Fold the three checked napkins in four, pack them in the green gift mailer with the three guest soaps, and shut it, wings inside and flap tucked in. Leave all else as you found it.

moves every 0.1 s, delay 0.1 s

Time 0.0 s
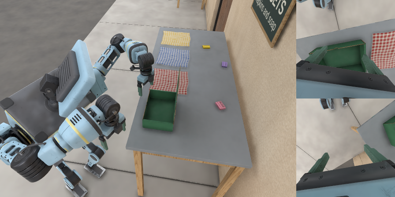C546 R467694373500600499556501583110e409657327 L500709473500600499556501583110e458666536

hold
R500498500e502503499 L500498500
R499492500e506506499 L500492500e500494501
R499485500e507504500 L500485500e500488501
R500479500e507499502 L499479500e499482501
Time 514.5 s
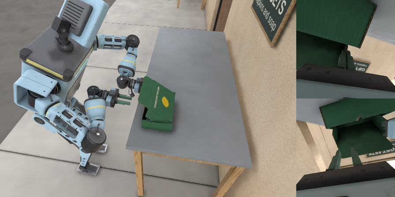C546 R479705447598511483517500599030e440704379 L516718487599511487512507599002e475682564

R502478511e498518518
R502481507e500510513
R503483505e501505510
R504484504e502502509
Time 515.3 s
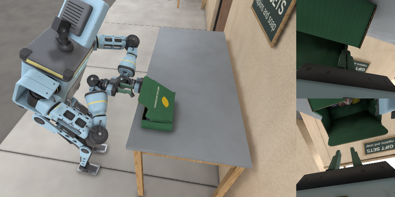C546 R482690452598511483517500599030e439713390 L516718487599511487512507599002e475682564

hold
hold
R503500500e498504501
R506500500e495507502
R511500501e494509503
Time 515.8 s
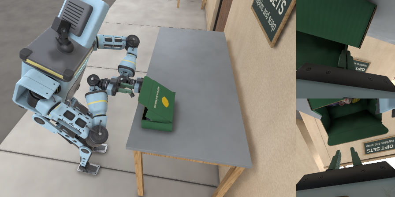C546 R483689452598511483517500599030e439714391 L516718487599511487512507599002e475682564

R515500501e493511504
R517500501e493511504
R519500500e496506502
R518501499e499500498
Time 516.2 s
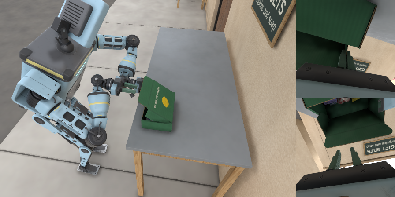C546 R489689452598511483517500599030e436718392 L516718487599511487512507599002e475682564

R516502497
R513503497
R510504498
R507503499
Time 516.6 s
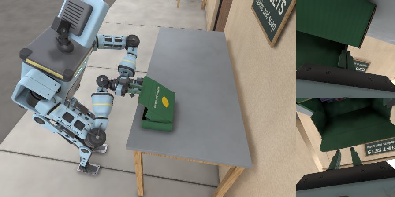C546 R496690451598511483517500599030e436718391 L516718487599511487512507599002e475682564

R505502499
hold
hold
hold
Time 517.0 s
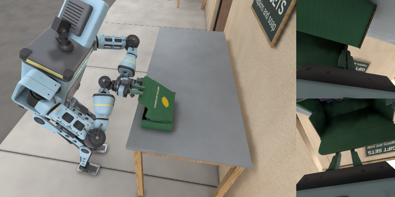C546 R498691451598511483517500599030e436718391 L516718487599511487512507599002e475682564

L500504501500500504510
L500504501500500504509
hold
hold
L500500499500500500509
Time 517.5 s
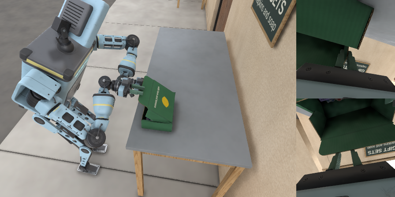C546 R498691451598511483517500599030e436718391 L515719488598514487512507599011e475682565

hold
hold
hold
hold
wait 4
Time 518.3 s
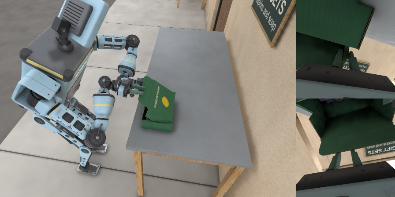C546 R498691451598511483517500599030e436718391 L515719487598514487512507599020e475682565

hold
L498500500
L495499500
L490499501
L486498502
L484498502e501499499
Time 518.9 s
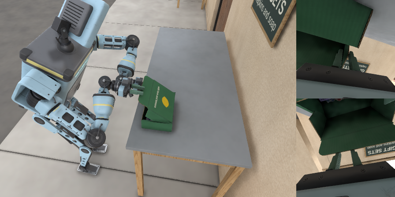C546 R498691451598511483517500599030e436718391 L513718487598514487512507599020e475683565

L484498502
L487498501500501501500
L491498502501502501500
L494498507502504501500
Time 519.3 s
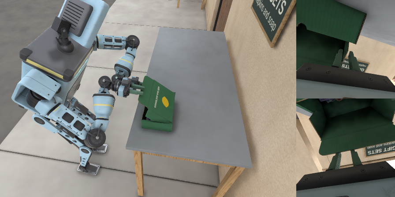C546 R498691451598511483517500599030e436718391 L506718488598514486513507599020e475683565

L496499511502506501497
L500500517503507501500e492486529
L502500522503508501500e488483535
L502499525503508502500
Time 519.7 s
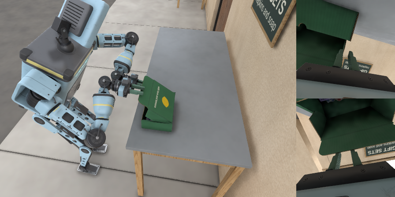C546 R498691451598511483517500599030e436718391 L505717493596516479520504598017e472679573

L501499525503508502500
L501499520503509503500e475490539
L502499515504509505497e474492536
L504496512505510507500
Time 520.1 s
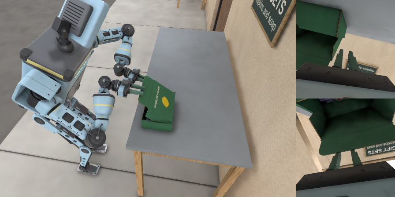C546 R498691451598511483517500599030e436718391 L505717503592521468533501594017e463673591

L504494510505511508500
L505490509506511508500
L506487508506512509497e475482522
L507485506506512510500e478484518
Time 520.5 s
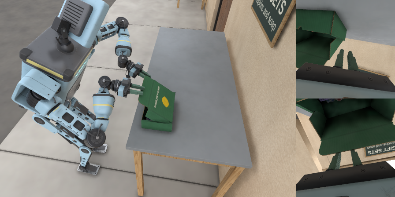C546 R498691451598511483517500599030e436718391 L507714508583534456548497588014e452666603

L507484505506512510500e484485512
Re500500501 L508484503505511509500e489483506
L507485501505511509500e495480500
L506488498506511508500
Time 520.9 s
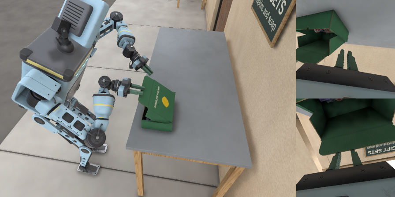C546 R498691451598511483517500599030e436718391 L510707510568549446563498578011e444658609

L505490496507511508503
L506492495508511507497
L507492494508511506500e509471483
L508492492509510505497e512486484
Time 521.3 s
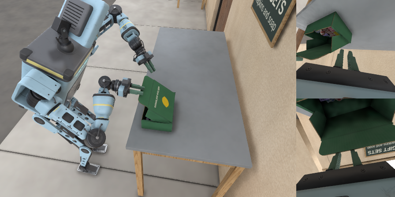C546 R498691451598511483517500599030e436718391 L513702509553562442575498566010e446644604

L508493488510512505500e517495482
L509493484511514506495e522503480
L509492480511514507500e525505476
L508493479511514507500e526503471
